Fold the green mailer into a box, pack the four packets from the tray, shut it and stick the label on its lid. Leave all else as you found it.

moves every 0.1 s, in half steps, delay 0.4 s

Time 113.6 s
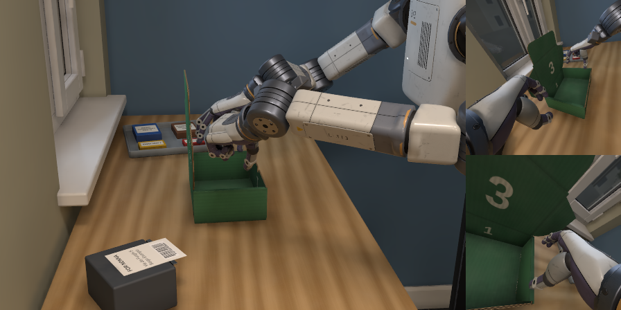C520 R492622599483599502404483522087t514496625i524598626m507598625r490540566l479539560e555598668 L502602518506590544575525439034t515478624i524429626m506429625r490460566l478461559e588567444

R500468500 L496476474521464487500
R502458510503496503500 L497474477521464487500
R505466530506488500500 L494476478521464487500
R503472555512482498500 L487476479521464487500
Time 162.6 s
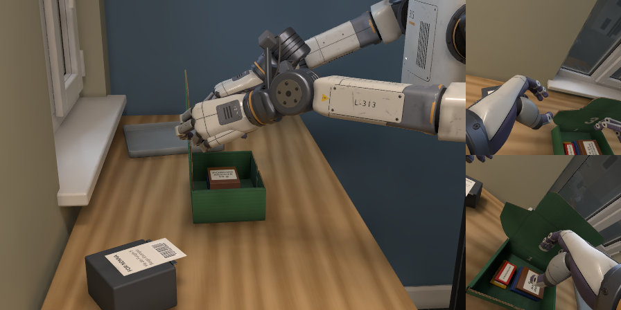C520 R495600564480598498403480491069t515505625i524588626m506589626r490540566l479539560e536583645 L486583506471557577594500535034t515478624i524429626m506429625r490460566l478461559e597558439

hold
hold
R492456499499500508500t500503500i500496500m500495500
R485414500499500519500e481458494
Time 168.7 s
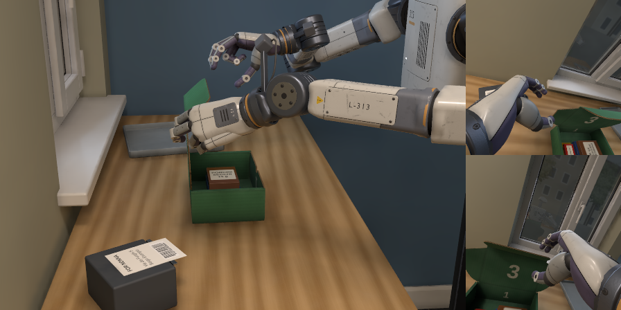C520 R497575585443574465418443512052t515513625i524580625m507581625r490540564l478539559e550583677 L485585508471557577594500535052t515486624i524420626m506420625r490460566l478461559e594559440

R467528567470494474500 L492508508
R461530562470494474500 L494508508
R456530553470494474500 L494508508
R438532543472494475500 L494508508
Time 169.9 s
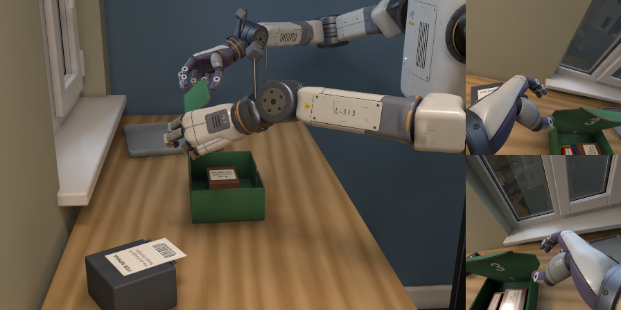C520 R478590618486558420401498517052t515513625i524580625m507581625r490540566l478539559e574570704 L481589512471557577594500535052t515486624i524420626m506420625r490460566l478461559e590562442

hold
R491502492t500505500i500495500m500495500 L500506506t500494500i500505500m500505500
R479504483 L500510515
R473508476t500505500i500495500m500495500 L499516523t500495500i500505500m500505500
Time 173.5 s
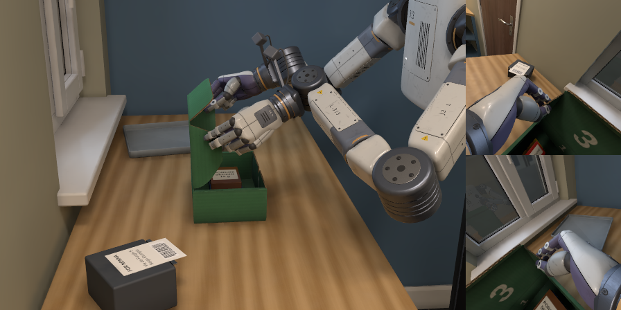C520 R485599595432557455445500583000t517538624i524554627m506551624r490541557l478541552e562606665 L490599537424557531538500593000t517462624i525447626m506450623r490459557l478459552e569598475

R554574501489494517500e569524542 L553572509507506520500e610566503
R540574502490494513500 L539572506506506518500e601550502
R528568501493496510500 L527564503503504512500
R513546499496496505500 L512544503501504507500
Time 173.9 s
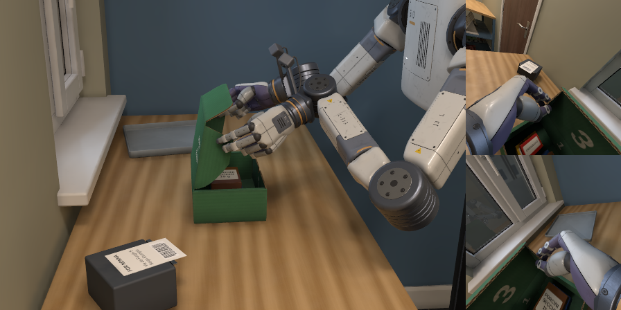C520 R493603594421548461456499590000t517539624i524555627m507553625r490542556l478542551e567612661 L498603540415548523526500597000t517462624i525446627m506449625r490458556l478458551e575608483

hold
R496512494
Rt501519492i496484493m498491495r500501499l500500499
hold
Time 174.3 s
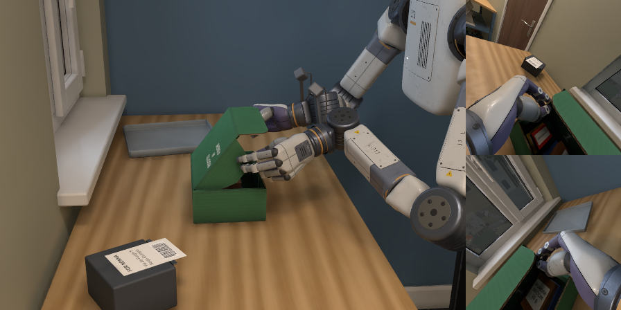C520 R502614595416535458455499589000t516539624i524554627m507553625r490542556l478542551e579616668 L507614541410535525527500596000t516462624i525447627m506448625r490458556l478458551e593618483

Ri496486494
Lt501480492i495517493m499506496r500499500
Rt500511496i497493497m500496498
Rt499500500i500499500m501500500
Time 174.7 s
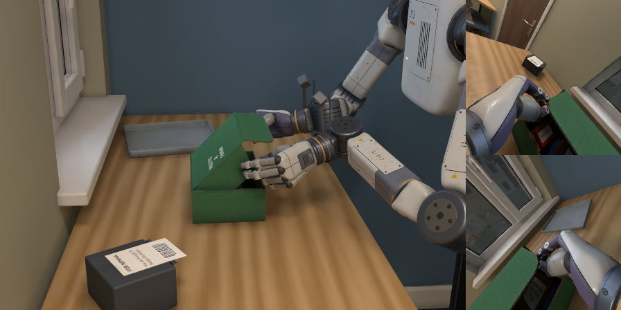C520 R503616596416533457455500589000t516539624i524554627m507553625r490542556l478542551e580616669 L508616540409533525527500596000t516462624i525447627m506448625r490458556l478458551e595618482

Rt500498500i500502500m500502500 Li491517493m500504498
Rt499496500i500504500m500504500
Rt499490500i500513500m499511500r500499502l500499501 L499502508
Rt499479500i498523497m500522500r500499504l500499503 Lt499478491i491516493m500502499
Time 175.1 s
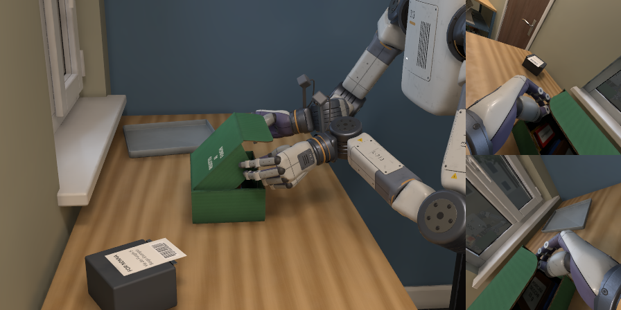C520 R502616595416533457455500589000t516538624i525553626m506552625r490543555l478542551e580616669 L508616540409533525527500596000t517462624i528448626m506449624r490457556l478458551e595618482

Rt499472500i498530496m500527500r500497505l501497504
Rt500481500i497522498m500525500r500499506l501499505
Ri499508500m500513500
Rm500504500r500501503l501500502
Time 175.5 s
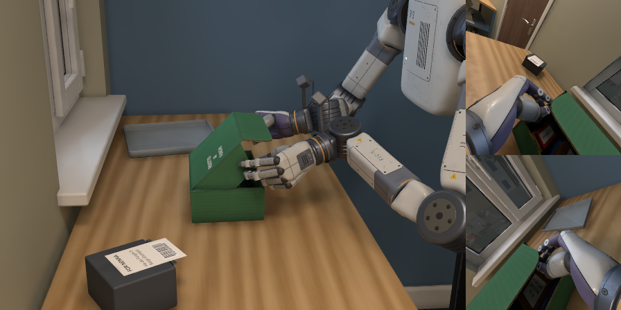C520 R502616595416534457454500589008t516534624i526559627m507556625r490543556l478542551e580616669 L507616540409534526527500596000t517463625i528450626m506450624r490457556l478458551e595618482

Ri500497501r500500502l501500502 Lt503478491
Rr500500502
R512496507500494500500r500500502l500500502
R534490517502486496500
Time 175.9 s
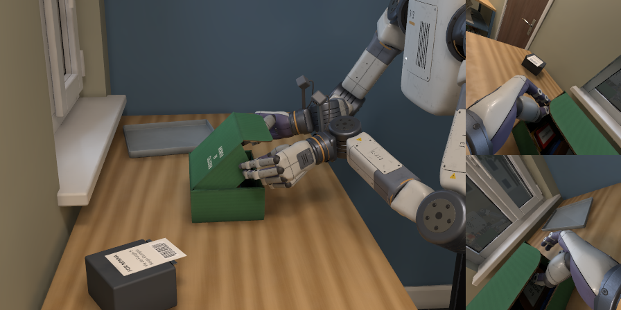C520 R502617595417534456454500589067t515507625i524590624m507588625r490540563l478539556e580616669 L507616541409533526527500596000t515463624i523449626m506449624r490457556l478458551e595618482

R542482529505478493500
R529476534508472491500
R505472539512468488500e495428589
R488468543514466487500e485410591
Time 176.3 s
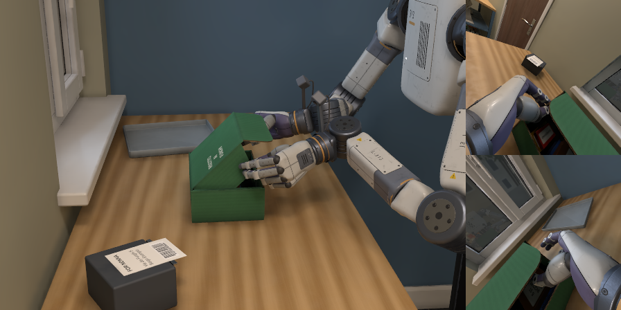C520 R503616595417534455453500588066t515507625i524587625m507588625r490541565l479539559e580616670 L507616541409533526527500596000t515463624i523449626m506449624r490457556l478458551e595618482

R479468543515466485500e485400587 Lt502478491m500502500
R476466542516466483500
R478464532518468484500
R481464518520468484500
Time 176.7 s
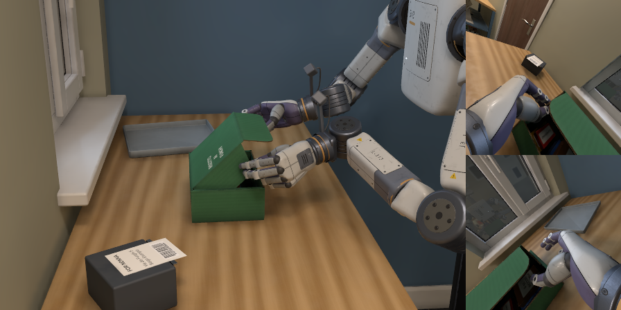C520 R509613599426540445440499580066t515507625i524587625m507588625r490541566l478539559e583607684 L507616541409533526528500596000t515463624i523449626m506449624r490457556l478458551e595618482

R485462500523468486500
R487460486525470487500
R488460473524470489500
R489462465524470489500
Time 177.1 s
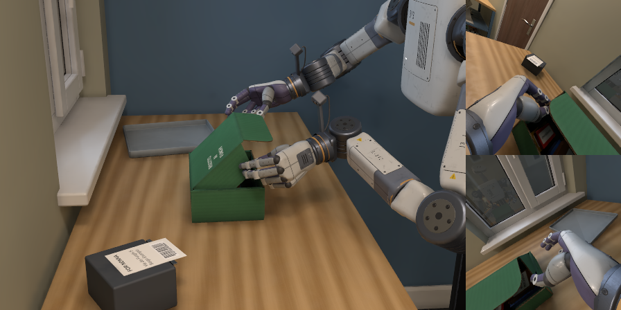C520 R506606608447555435422499563066t515507625i524587625m507588625r490541566l478539559e581588700 L507616541409533526527500596000t515463624i523449626m506449625r490457556l478458551e595618482

R491464459526470489500
R493466454526468489500
R494476452527470488500e433476459
R495486450527470488500e432480450
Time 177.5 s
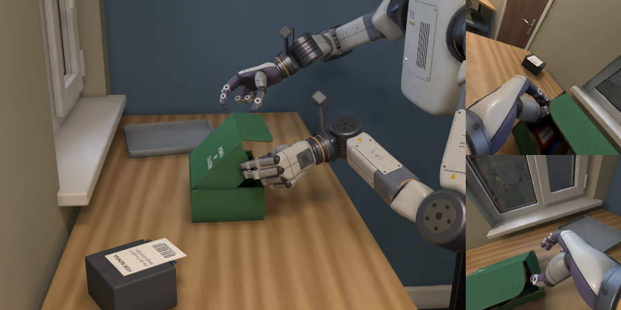C520 R504600607464568436412498547066t515507625i524587625m507588625r490541566l478539559e574578701 L507616541409533526527500596000t515463624i523449626m506449625r490457556l478458551e595618482

R497492445529472488500e429480442
R500498437529472488500
R502498429530474486500
R501500425528474486500
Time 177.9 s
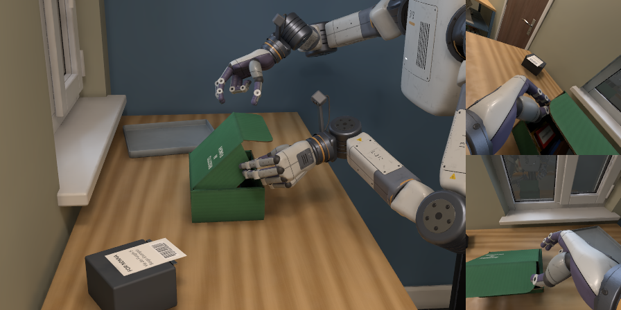C520 R503593598485581444403499525066t515507625i524587625m507588625r490541566l478539559e562574695 L507616541409533526527500596000t515463624i523449626m506449625r490457556l478458551e595618482

R500498422528474486500
R500498422530474486500
R504498419530478491500
R506502414528486496500e452468393
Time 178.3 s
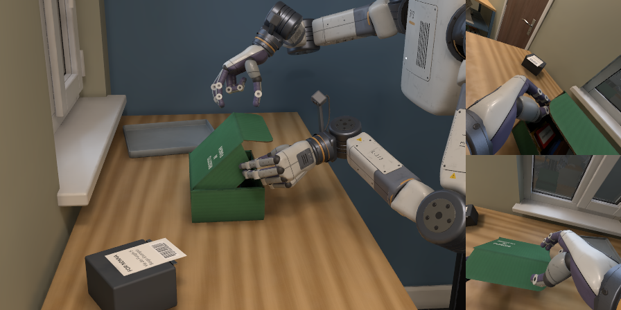C520 R503593587502592460400505507066t515507625i524587625m507588625r490541566l478539559e548571682 L507616541409533526527500596000t515463624i523449626m506449625r490457556l478458551e595618482

R510504409526492505500
R513506408525498513500
R512516425521500513500
R506530455516500504500
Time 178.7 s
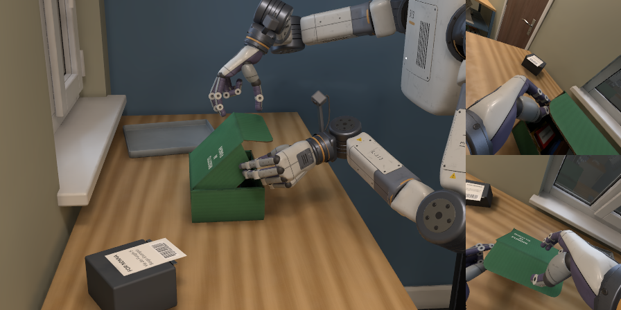C520 R504593572516597480401514492066t515507625i524587625m507588625r490541566l478539559e535566663 L507616541409533526527500596000t515463624i523449626m506449625r490457556l478458551e595618482

R499542482510500498500
R495548496506500492500
R496540500501500492500
hold
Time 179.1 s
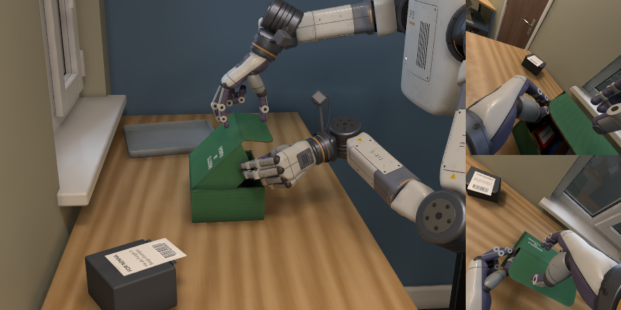C520 R506594555511599497401511491066t515507625i524587625m507588625r490541566l478539559e529561641 L507616541409533526527500596000t515463624i523449626m506449625r490457556l478458551e595618483

R500506500
Rt499500499
hold
Lt502483494i498512495m500501500
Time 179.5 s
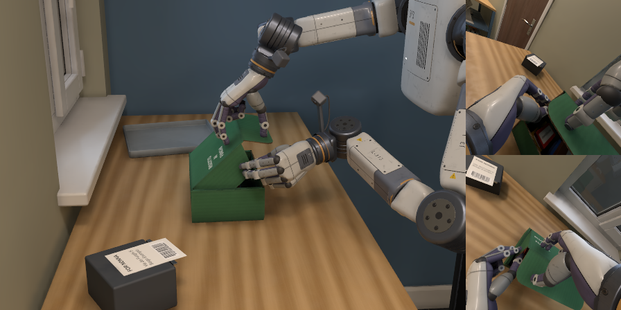C520 R506602553515599502402515491066t515506625i524587625m507588625r490541566l478539559e529564637 L507616541409534526527500596000t515463624i523449626m506449625r490457556l478458551e595618482

Lt500494499i500504499
Lt500501500i499499500m500499500
Lt500503500i498496501m500497500
Rt500500501 Lt500504500i499494501m500495500
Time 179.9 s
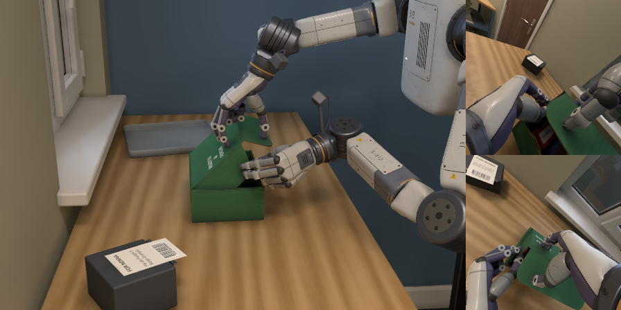C520 R506603553515599502402516491066t515506624i524587625m507588625r490541566l478539559e529565637 L508616541409534526528500596000t515463624i523449626m506449625r490457556l478458551e595618482

Lt500516499i501480498m500481500r500501502l501502502
Rt501500501 Lt500525499i499466495m500472500r500502506l500501503
Lt500523500i500469496r500502506l501502506
Lt500513500i500484499m500484500r500500502l500501504
Li501498501r500500502
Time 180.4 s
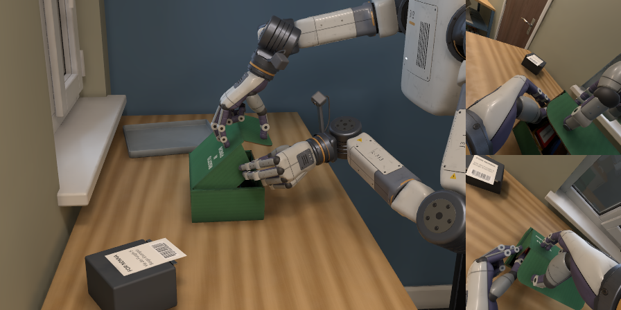C520 R506603553515599501402516491066t514506624i524587625m507588625r490541566l478539559e529565637 L508617541410534527528500596006t515466625i522445627m506446625r490457556l478458551e595618482

Li501502501r500500502l500500502
Rt500500499
L503498499r500500502l501500502
L524490490499508497500r500500502
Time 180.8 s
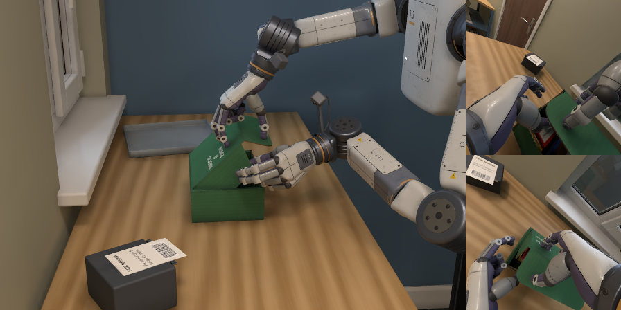C520 R506603553516599501402516491066t515506625i524587625m507588625r490541566l478539559e529565637 L507617541410534527528500596059t515490625i522413624m506420625r490460562l478460556e595618482

L543482481500516496500
L542484468498526495500
Rt500501500 L524490458496534494500
L501498446496540494500e530408382
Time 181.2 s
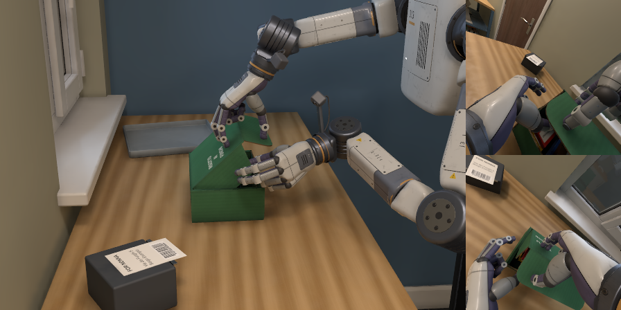C520 R506603553516599501402516491067t515506624i524587625m507588625r490541566l478539559e529565637 L508617541410534527528500596064t515493625i524414625m507414625r490459564l478461558e595618482

L486500442496542494500e525390385
Rt500501501 L475502442496542494500
L472502449496542494500
L466504462496542494500
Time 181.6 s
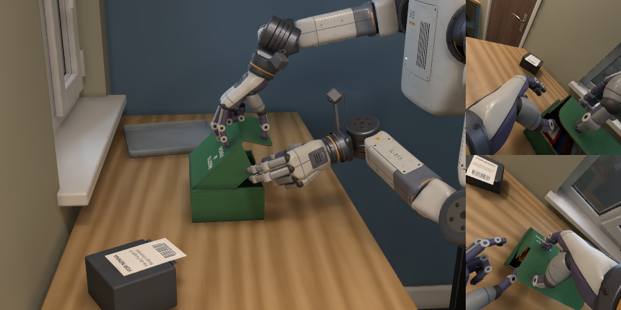C520 R506603553515599501402516491067t515506624i524587625m507588625r490541566l478539559e529565637 L514614537415537537540500592064t515493625i524414625m507414625r490459565l479461559e601611468

L461506479496542494500
L451508488495542496500
L443510491496544498500
L437512491496544498500
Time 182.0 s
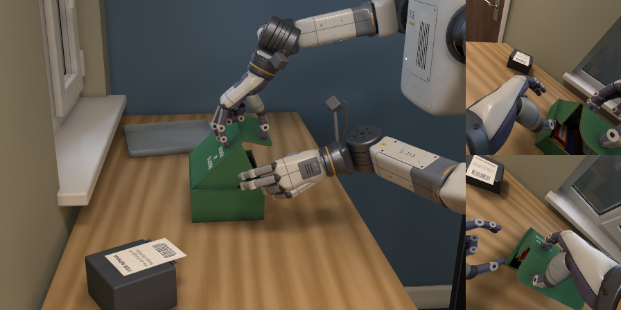C520 R506603553515599501402516491066t515506625i524587625m507588625r490541566l478539559e529565637 L511614526432542560566501575064t515493625i524414625m507414625r490459566l479461559e606590449

L436514492496542498500
L440514494496540498500
Rt501500499 L445514496496538498500
L450512494496538498500
